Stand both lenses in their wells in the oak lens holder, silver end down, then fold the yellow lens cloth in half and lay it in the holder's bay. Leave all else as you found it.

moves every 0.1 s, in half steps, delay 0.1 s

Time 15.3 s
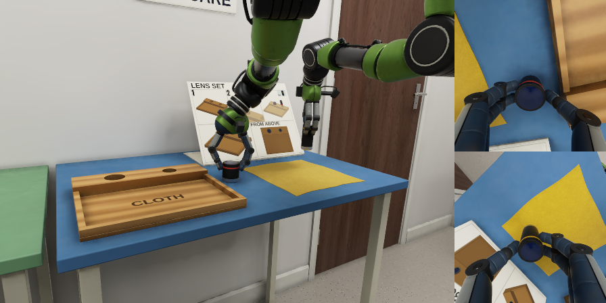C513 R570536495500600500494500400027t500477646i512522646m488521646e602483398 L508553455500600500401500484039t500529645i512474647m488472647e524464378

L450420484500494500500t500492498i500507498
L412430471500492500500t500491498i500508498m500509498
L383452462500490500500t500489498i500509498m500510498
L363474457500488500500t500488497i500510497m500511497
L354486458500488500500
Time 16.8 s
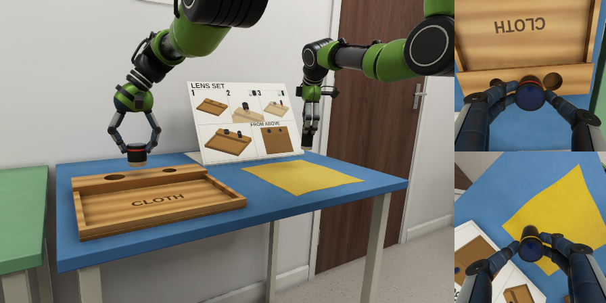C513 R570536495500600500494500400027t500477646i512522646m488521646e602483397 L448540438501600500405501468039t500529645i512474646m488473646e501468367

hold
hold
L480500491502500501500
L461504484
L445506477503500499500
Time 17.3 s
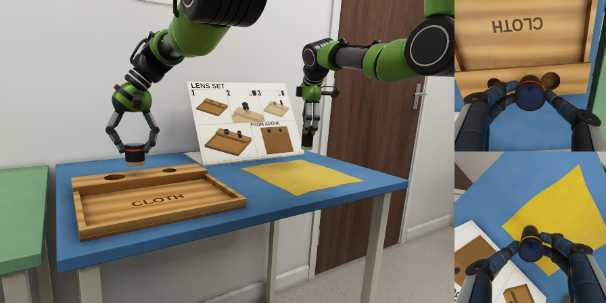C513 R570536495500600500494500400027t500477646i512522646m488521646e602483397 L446540438500600500405500468039t500529645i512474646m488473646e500468367

L439510474503500499500
L448516479
L463524485502500501500
L480524491
L492520494
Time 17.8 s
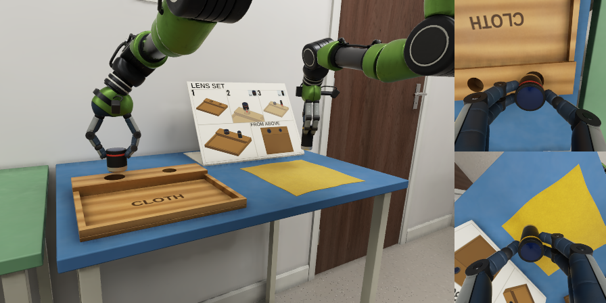C513 R570536495500600500494500400027t500477646i512522646m488521646e602483397 L436544434501600501405501468039t500529645i512474646m488473646e496466367

L498518495
L500520496
L501522498
L501526498
L501528498
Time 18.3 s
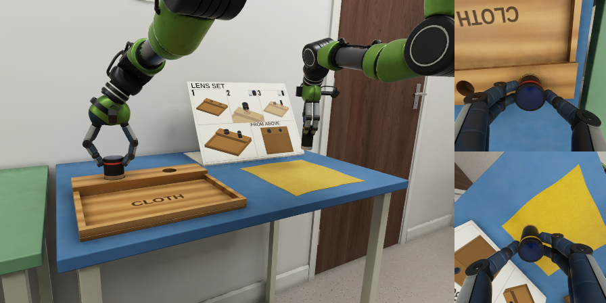C513 R570536495500600500494500400027t500477646i512522646m488521646e602483397 L436549434500600501405501468039t500529645i512474646m488473646e495465369

Rt500514495m500491497 L501528498
hold
L501508498
hold
hold
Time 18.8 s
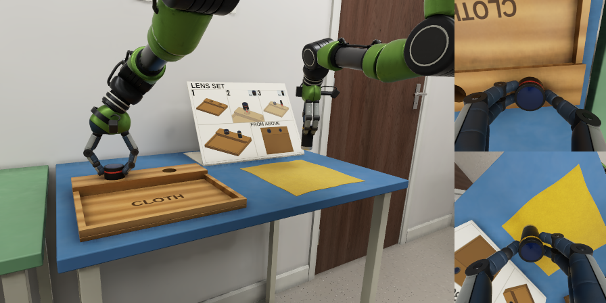C513 R570536495500600500494500400027t500477645i512522646m488522646e602483397 L436553434500600501405501468039t500529645i512474646m488473646e494463370

hold
R476498489 Lt500491498i500507499m500508499
R447498480 Lt500497499i500502499m500503499
R411498468500498500500 Lt500501500i500499500m500499500
R384496460 L502496496t500502500i500498500m500498500
R368496453 L503476493500498500500t500503500i500497500m500497500
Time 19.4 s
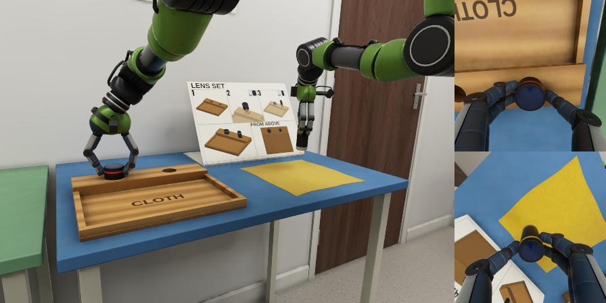C513 R561536492500600500494500400027t500477645i512522646m488522646e602483399 L436553434500600501405501468041t500531645i512473646m488471647e494463370

R360496449502498501500 L509452489500492500500t500504500i500496500m500496500
R356496450 L523440473500470500500t500508500i500491500m500493500
R355496447 L542444456500448500500t500505500
R354496449499498502500 L558460436500428500500m500495500
R354496449 L566478427498420499500
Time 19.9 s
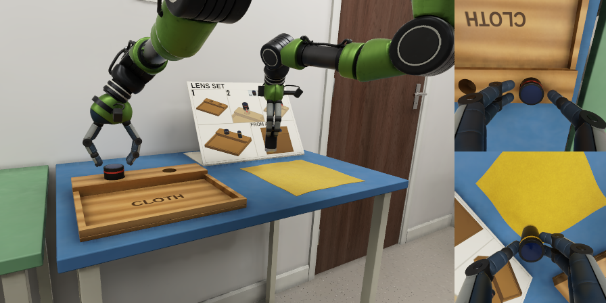C513 R530535482500600501496501400027t500477645i512522646m488522646e594482406 L441544428499600502415500447056t500538645i512464646m488464647e499469364

R354496449 L571490421498414499500
R354496449500498500500 L574494420501414498500
R354496449500498500500 L577496414511418501500
R354496449 L580498411523424506500
R355496447499498502500 L581498409535428509500
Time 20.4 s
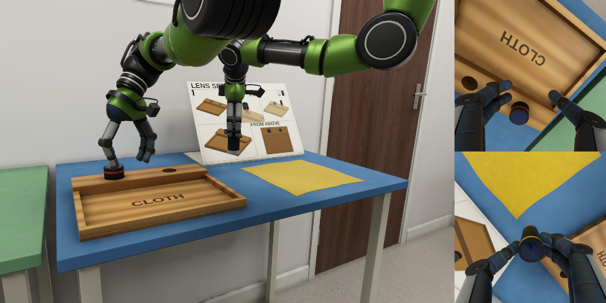C513 R504536473501600500497500400027t500477645i512522646m488522646e576478412 L453543415498600504452503412057t500538645i512463646m488463647e507477350

R355496447 L580498411543430511500
R360494449 L576496416543430507500
R368494453 L571496421541428501500
R390496461500498500500 L564496428537428495500
R415496470 L559498434531430490500
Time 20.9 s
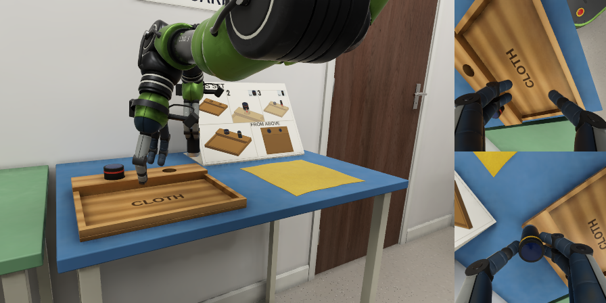C513 R476535463500600500498500400027t500477645i512522646m488522646e554468416 L468542399485595528497528404057t500538645i512463646m488463647e522483323

R447496480 L553498443522446490500
L546498453514464493500
L533498467506480496500
L519498482
hold
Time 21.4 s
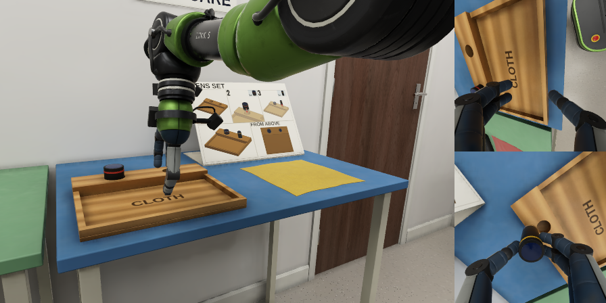C513 R467535460501600500498500400027t500477645i512522646m488522646e547463416 L477542389479592534528539412057t500538645i512463646m488463647e529482312

hold
hold
hold
hold
hold
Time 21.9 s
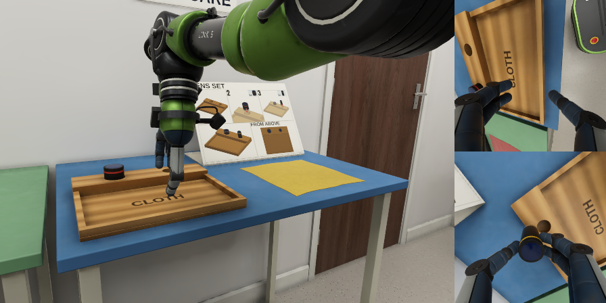C513 R467535460500600500498500400027t500477645i512522646m488522646e547463416 L477542389479592534528539412057t500538645i512463646m488463647e529482311

R505498502 L504498500
Rt500512496
hold
L504500502
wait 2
L503498499
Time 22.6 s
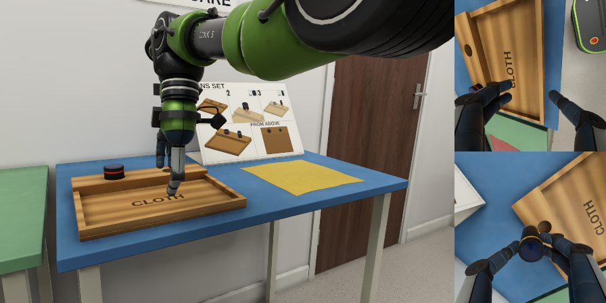C513 R467535461500600500498500400027t500477645i512522646m488522646e548463416 L478542389479592534528539412057t500538645i512463646m488463647e529482311

R502500490
R500502476497500501500
R499508460
R497512453496500500500
R498518455
R500522467
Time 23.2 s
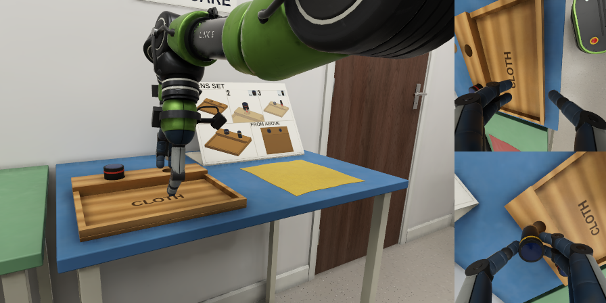C513 R467537455500600499498499400027t500477645i512522646m488522646e548464414 L478542389479592534528539412057t500538645i512463646m488463647e529482311

R501524478
R502520490
R502518496
R503518499
R503522499500500500500
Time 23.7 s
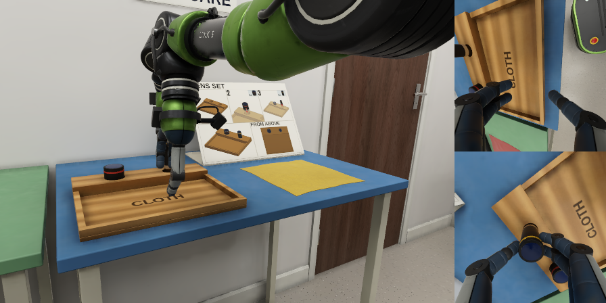C513 R466542452501600498498498400027t500477645i512522646m488522646e547463413 L478542389479592534528539412057t500538645i512463646m488463647e529482311

R503524499
R503526499
R503528499
R503524499
hold
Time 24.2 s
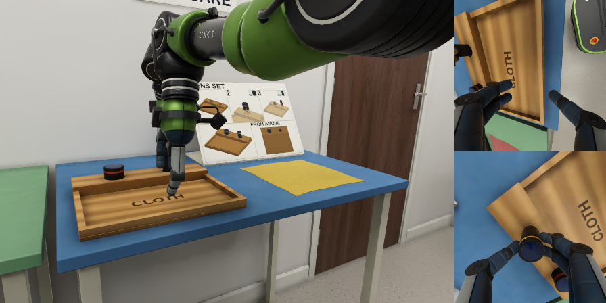C513 R466547451501600498498498400027t500477645i512522646m488522646e544461414 L478542389479592534528539412057t500538645i512463646m488463647e529482311

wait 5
R503500499
hold
hold
hold
R503502499t500506498i500494498m500495499 Lt500499500i500501500m500501500
Rt500501500i500500501m500500501 Lt500495500i500503500m500504500
Rt500499500i500502500m500502500 Lt500497500m500503500
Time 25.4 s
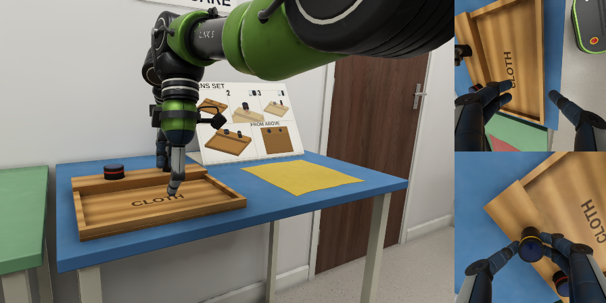C513 R466549451501600498498498400028t500477645i512522646m488522646e543461414 L478542389479592534528539412057t500538645i512464646m488463647e529482311

Rt500497500i500503500m500503500 Lt500497500m500503500
Rt500496500i500504500m500504500 Lt500492499i500507499m500507499
R502498501t500492500i500508500m500508500 Lt500498500i500501500m500502500
Lt500493499i500505499m500505499
Lt500503501i500499501m500499501
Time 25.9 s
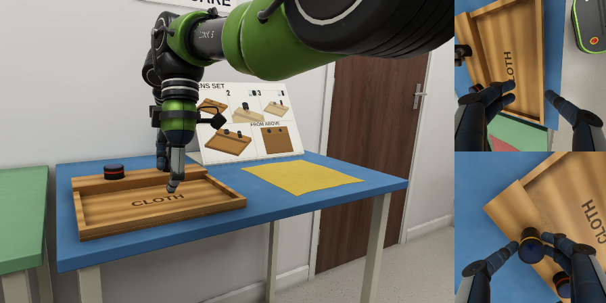C513 R466549451501600498498498400040t500471645i512528647m488528647e543461414 L478542389479592534528539412044t500531645i512469646m488469646e529482311

Rm500503500
hold
Lm500499500
hold
R503486499
R503464499
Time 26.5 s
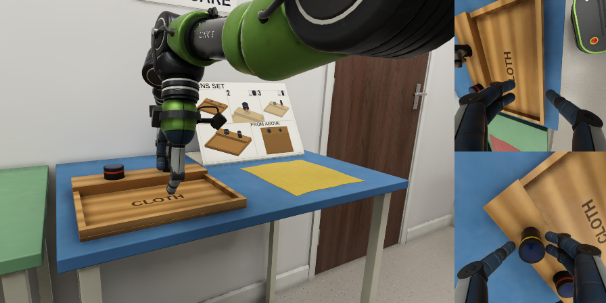C513 R466549452501600498498498400047t500467645i512532647m488532647e543461414 L478542389479592534528539412048t500533646i512468647m488468647e529482311

R503448499500510500500
R503446499502530501500
R503454499502548501500
R503466499504558500500
R503472499503558499500
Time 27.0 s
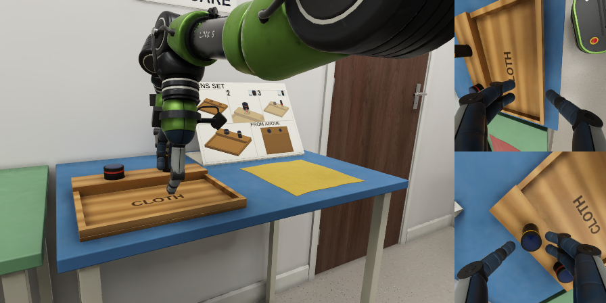C513 R466540452500600499478499402047t500467645i512532647m488532647e543461414 L478542389479592534528539412048t500533646i512468647m488468647e529482311

R503478499503548499500
R503482499502534501500
hold
R503492499500508500500
hold
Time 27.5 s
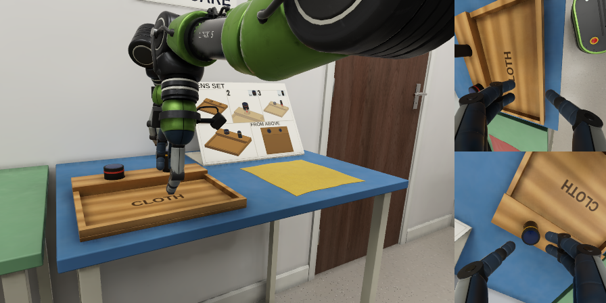C513 R466537451500600500457500410047t500467645i512532647m488532647e539457414 L478542389479592534528539412048t500533646i512468647m488468647e529482311

hold
hold
B500500499
B498496491
B496490475
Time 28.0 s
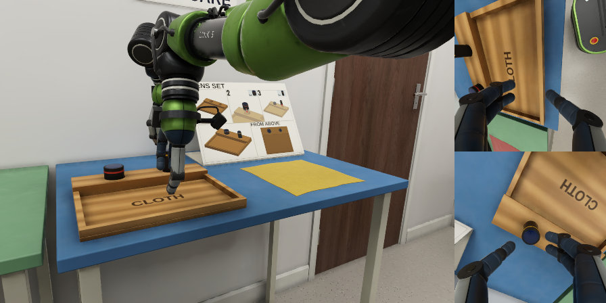C513 R467537452500600500455500410047t500467645i512532647m488532647e540457415 L478542390480592534528539412048t500533646i512468647m488468647e529482312

B493483457
R511498505 B490478444
B488474436
B487473432
B488475434
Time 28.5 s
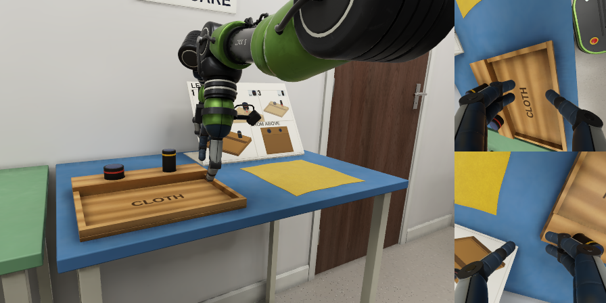C513 R504537477500600500438500421047t500467645i512532647m488532647e567457425 L502542413487592537509539408048t500533646i512468647m488468647e535482326

B490478443
B492483456
B495489472
hold
hold
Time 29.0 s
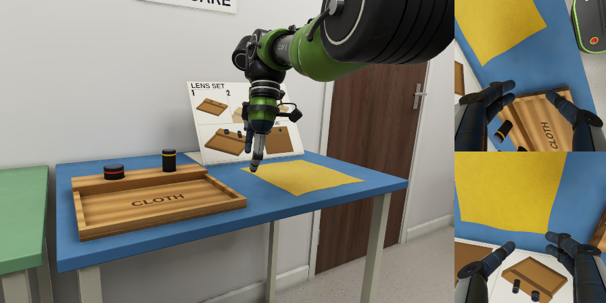C513 R531537488500600500428500431047t500467645i512532647m488532647e586457428 L520542425492592539496539408048t500533646i512468647m488468647e541482335

hold
hold
hold
hold
hold
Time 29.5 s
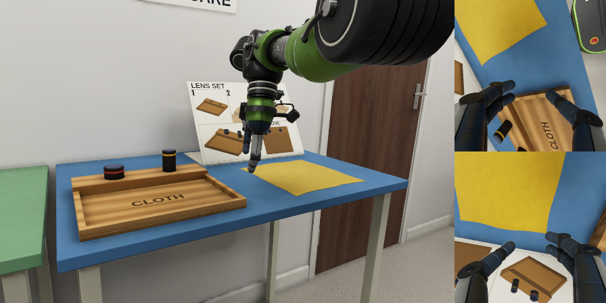C513 R530537488500600500428500430047t500467645i512532647m488532647e586457428 L519542425492592539497539408048t500533646i512468647m488468647e541482334

hold
hold
R514502497500514500500
R532508497500528500500
R554514496500548500500
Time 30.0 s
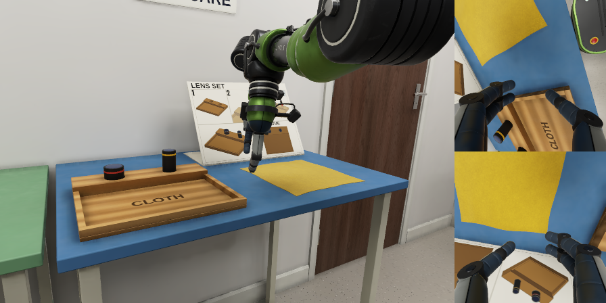C513 R531537488500600500424500434047t500467645i512532647m488532647e586457428 L519542425492592539497539408048t500533646i512468647m488468647e541482335

R571518496500562500500
R579520496500572500500
R585524497500578500500
R587526495500580500500
R587524497500582500500 L504500502500498500500
